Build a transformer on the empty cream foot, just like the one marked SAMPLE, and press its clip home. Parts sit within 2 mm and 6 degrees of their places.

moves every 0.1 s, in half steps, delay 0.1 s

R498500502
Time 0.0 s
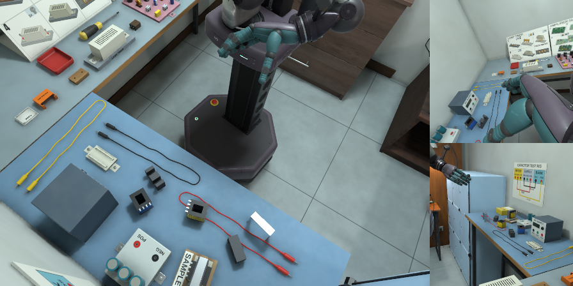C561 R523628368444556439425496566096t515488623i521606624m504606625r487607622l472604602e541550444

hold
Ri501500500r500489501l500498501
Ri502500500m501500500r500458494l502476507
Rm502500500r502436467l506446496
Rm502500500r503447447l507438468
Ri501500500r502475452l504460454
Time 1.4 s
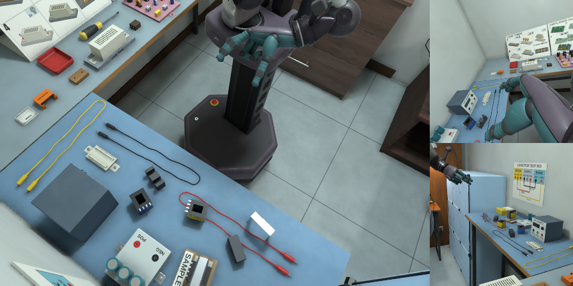C561 R521631366444558440426497567087t515497626i524598627m506601626r490540565l479539560e542551442

R428598456507508491500
R424604454507508489500
R422608452507510489500
R420608452507508487500
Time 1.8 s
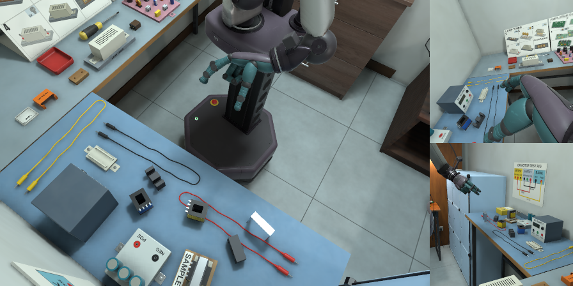C561 R511646359444562445428497570096t515491624i524602625m506602625r490540566l479539560e549554429

R420608452509508487500e523554388
R420608452509508487500
R422608452507508489500
R422608450507508489500
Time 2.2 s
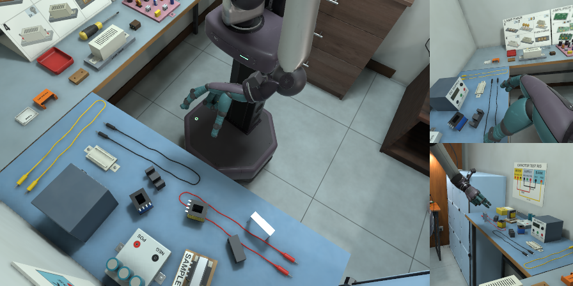C561 R498663351446568451432498573096t515491624i524602625m506602625r490540566l479539560e553562412

R422608452507508489500
R422606452507508487500
R426604454507508487500e462584405
R435594459505508490500
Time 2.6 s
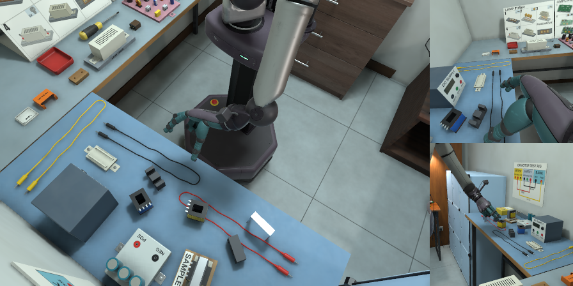C561 R486681343448573457435499576096t515491624i524602625m506602625r490540566l479539560e550574394

R445578466503506492500
R462552477
R479528488
R492512497
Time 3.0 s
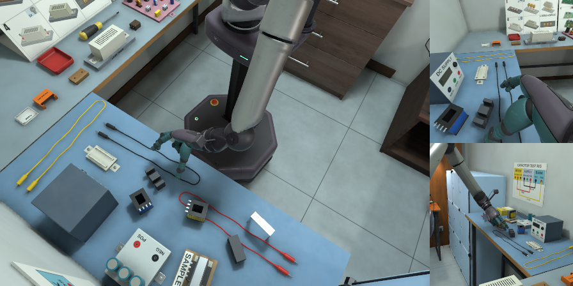C561 R477694337450577461438500579096t515491624i524602625m506602625r490540566l479539560e545585383

hold
hold
hold
hold
hold
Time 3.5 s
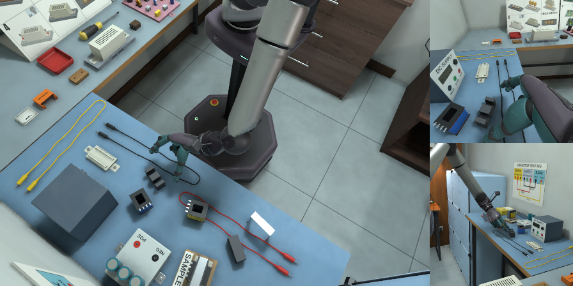C561 R476696336450577461438500579096t515491624i524602625m506602625r490540566l479539560e544587382

hold
R500496504
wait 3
R498500502t500501500i500499500m500499500
R492510495t500505500i500494500m500495500
R483522487t500505500
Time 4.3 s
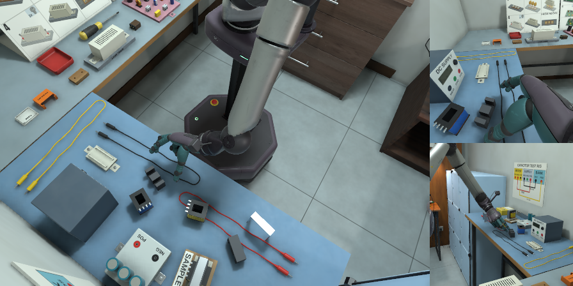C561 R476696336450577461438500579095t515492624i524602625m506602625r490540566l479539560e544586382

R474536480t500505500i500495500m500495500
R470542476t500505500i500494500m500495500
R470544478500502500500t500505500i500494500m500495500
R474540480t500505500i500494500m500495500
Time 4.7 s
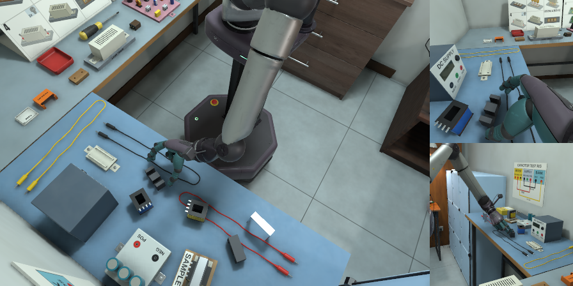C561 R472701333450577461438500579080t515499624i523593625m506595625r490540566l479539560e542591378

R481528487t500505500i500494500m500495500
Rt500505500i500494500m500495500
Rt500505500i500494500m500495500
Rt500505500i500494500m500495500
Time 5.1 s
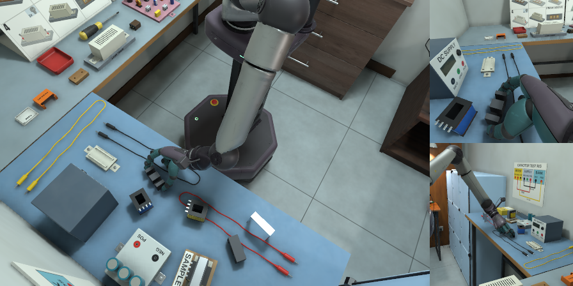C561 R469706331450577461439500579068t515505624i523586625m506589625r490540566l479539560e539596375

Rt500505500i500500501m500495500
Rt499500500i500501500m500495500
Rm500495500
Rt500508500i500495500m500497500r500500499l500500499
Rt501519499i500491500m500494499r500500497l500500497
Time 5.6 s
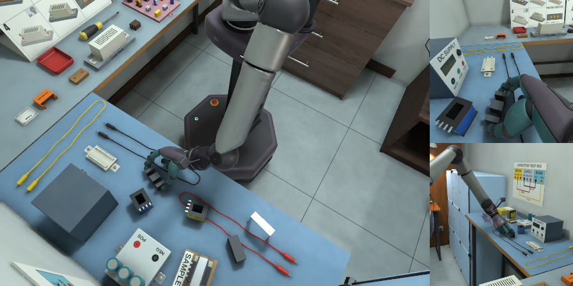C561 R469706331450577461439500579063t515506624i524586625m506584625r490540566l479539560e539597375

Rt502527497i499488499m500490498l501500497
Rt502525497r500500497
Rt501525497i499487499m500488498r500500497l501501497
R500496502
R500480502500498500500r500500497
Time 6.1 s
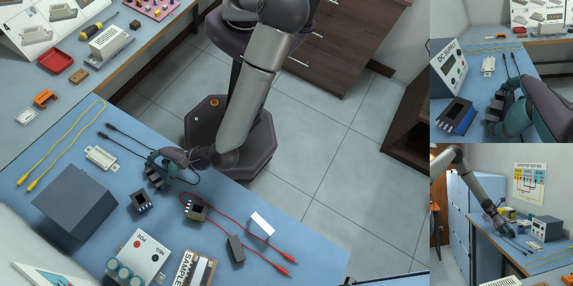C561 R469706331450577461439500579059t515509624i524584625m506584625r490540562l479539556e539597375

R496460504r500501497l500500498
R479436512500492500500e498452528
R456422522500488500500t503525497i499488499r500501497l500501498e491440537
R423428536500482500500e481442538
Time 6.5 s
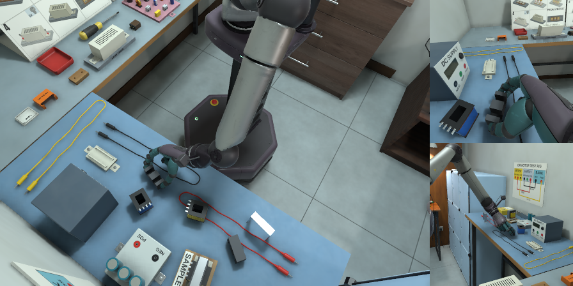C561 R469703331450577461438500579059t514509624i524583625m506584625r490540559l479540554e539593377

R397442546500480500500e468452531
R380466556500478500500r500501499l500501499
R372484558500476500500
R370500558500476500500
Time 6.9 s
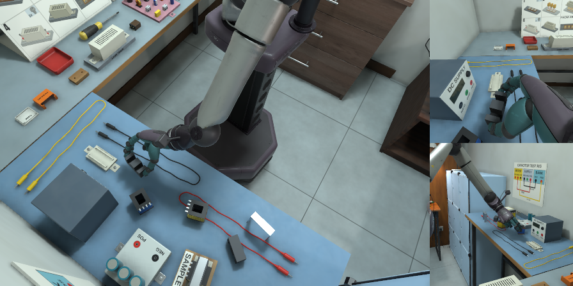C561 R455692336455577456430500572059t515509625i524583625m506584625r490541557l478541552e535585382

R372514558500478500500r500501499l500500499e468534478
R386524553500480500500e485558463
R405532546498482500500e508582449
R436532531498486500500e526592446
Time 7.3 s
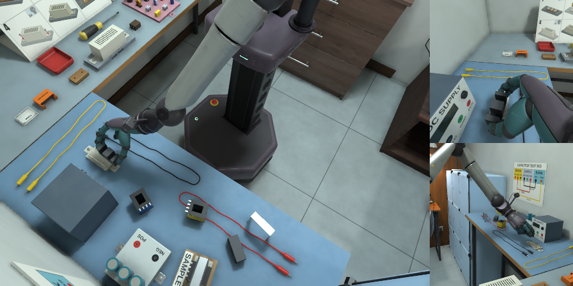C561 R435694344461577450422500562059t515509625i524583625m506584625r490542556l478542551e529588380

R464532521
R485526511500496500500
R494522506
hold
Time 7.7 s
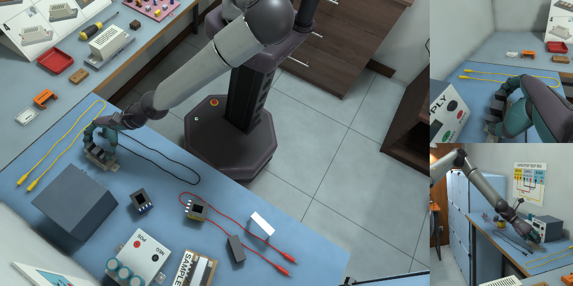C561 R426699348464577448418501557059t515509625i524583625m506584625r490542556l478542551e533601372

hold
hold
R500500504
hold
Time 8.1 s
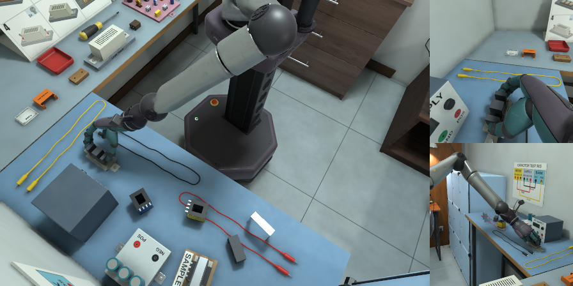C561 R426701348464577448418500557059t515509625i524583625m506584625r490542556l478542551e535605371

Rt504525497r499501500
hold
hold
hold
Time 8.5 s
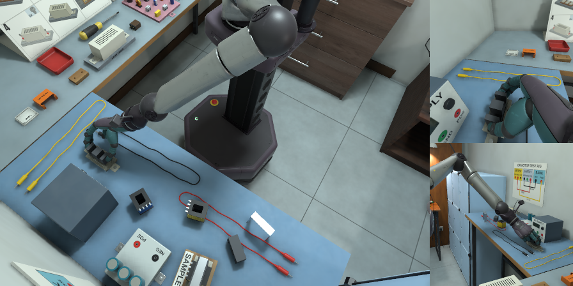C561 R426701348464577448418500557059t516509625i524583625m506584625r490543556l478542551e536606370

hold
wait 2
R497508510502498500500e547574480
R499506508500496502500t501525497e578620474
R500508504e576626476
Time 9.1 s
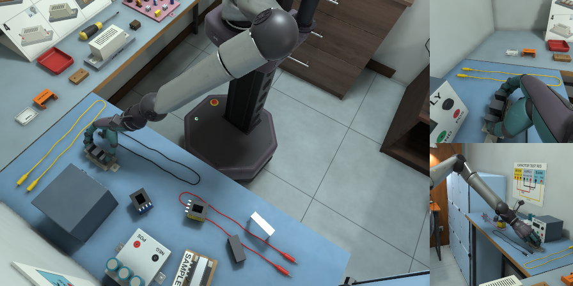C561 R426702349464577448418500557059t516509625i524583625m506584625r490543556l478542551e537607370

R502504498e547582488
R500508500e518548495
R500512502e506526498
Re500516498
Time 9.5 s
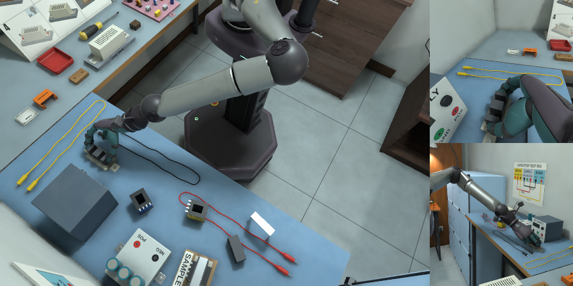C561 R426703348464577447417500556059t516509625i524583625m506583625r490543556l478542551e546624367

hold
R500502504
hold
hold
